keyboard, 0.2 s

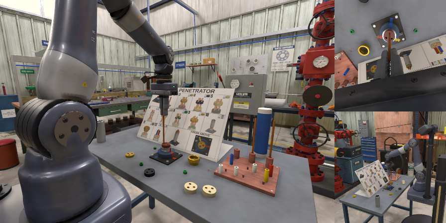R -14 120 633, 0 100 0, -73 0 69, 5. Base. Camera 319, 0 18 98, 100 1 0

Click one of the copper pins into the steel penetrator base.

> f9 x5
